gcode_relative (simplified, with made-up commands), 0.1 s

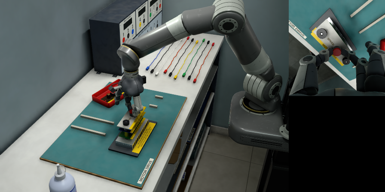R 573 115 154, 0 0 -100, 70 -72 0, 22, tips 0 -23 174, 30 95 176, 0 22 177, -30 94 176. Base. Camera 207 1214 992, 23 -80 -55, -96 -27 -1

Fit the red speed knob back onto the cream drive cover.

G91 G1 X0.0 Y0.1 Z2.3 A0.0 B0.0 C0.0 S6.3
